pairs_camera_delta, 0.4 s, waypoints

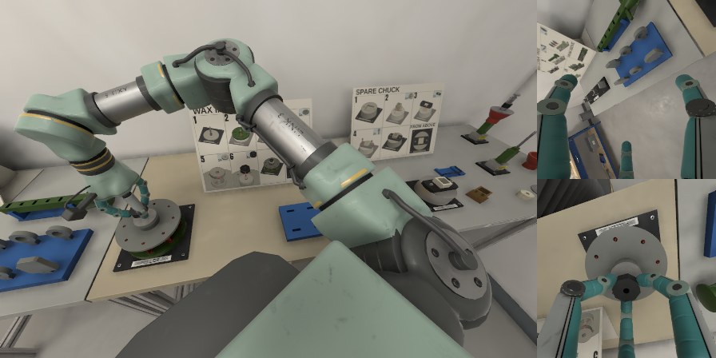R -334 78 459, -1 69 72, -82 -42 39, 32, tips 0 -24 146, 21 12 146, -21 12 146. L -540 136 211, -53 26 81, 84 26 47, 142, tips 0 82 147, 71 -41 147, -71 -41 147. Base. Head -40 46. Camera 517, 0 -70 -72

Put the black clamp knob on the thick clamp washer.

R: position x=+1 y=+8 z=+9 grip=-14 thumb thumb_x=+0 thumb_y=+13 thumb_z=-6 index index_x=-14 index_y=-11 index_z=-8 middle middle_x=+15 middle_y=-11 middle_z=-7 | L: position x=+0 y=+0 z=+0 middle middle_x=+0 middle_y=+0 middle_z=+0 | base forward=+0 left=+0 turn_left=+0.0
